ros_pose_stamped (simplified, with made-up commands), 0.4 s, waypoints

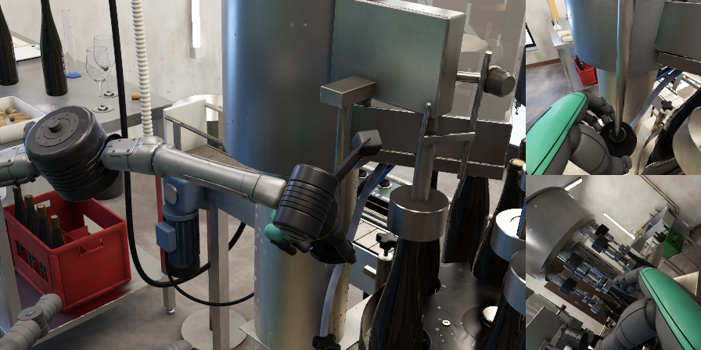R 454 -208 1392, 49 87 6, 87 -49 5, 96, tips 15 -12 123, 21 106 124, 4 106 125, -13 107 122, -28 104 102. L 638 205 1207, 48 34 -81, 57 -82 0, 57, tips 15 -10 124, 22 -80 125, 4 -83 125, -12 -77 122, -27 -78 109. Camera 563 -542 1680, -2 89 -45, 100 3 1
right_pose: {position: {x: 0.4544, y: -0.2080, z: 1.3917}, orientation: {x: -0.584, y: -0.362, z: -0.637, w: 0.351}}
right_gripper: {position: 0.0960}
right_thumb: {thumb_x: 0.0149, thumb_y: -0.0120, thumb_z: 0.1231}
right_index: {index_x: 0.0211, index_y: 0.1056, index_z: 0.1242}
right_middle: {middle_x: 0.0039, middle_y: 0.1063, middle_z: 0.1253}
right_ring: {ring_x: -0.0126, ring_y: 0.1067, ring_z: 0.1216}
right_little: {little_x: -0.0281, little_y: 0.1044, little_z: 0.1022}
left_pose: {position: {x: 0.6381, y: 0.2050, z: 1.2070}, orientation: {x: -0.907, y: -0.285, z: -0.296, w: 0.095}}
left_gripper: {position: 0.0569}
left_thumb: {thumb_x: 0.0155, thumb_y: -0.0097, thumb_z: 0.1242}
left_index: {index_x: 0.0217, index_y: -0.0798, index_z: 0.1255}
left_middle: {middle_x: 0.0044, middle_y: -0.0834, middle_z: 0.1255}
left_ring: {ring_x: -0.0124, ring_y: -0.0766, ring_z: 0.1216}
left_little: {little_x: -0.0275, little_y: -0.0784, little_z: 0.1092}

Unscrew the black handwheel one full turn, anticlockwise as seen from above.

right_pose: {position: {x: 0.4552, y: -0.2069, z: 1.3917}, orientation: {x: -0.584, y: -0.362, z: -0.636, w: 0.350}}
left_pose: {position: {x: 0.6389, y: 0.2069, z: 1.2044}, orientation: {x: -0.933, y: -0.184, z: -0.304, w: 0.059}}
left_gripper: {position: 0.0726}
left_thumb: {thumb_x: 0.0154, thumb_y: -0.0014, thumb_z: 0.1243}
left_index: {index_x: 0.0208, index_y: -0.0914, index_z: 0.1258}
left_middle: {middle_x: 0.0044, middle_y: -0.0901, middle_z: 0.1254}
left_ring: {ring_x: -0.0124, ring_y: -0.0917, ring_z: 0.1216}
left_little: {little_x: -0.0275, little_y: -0.0924, little_z: 0.1082}
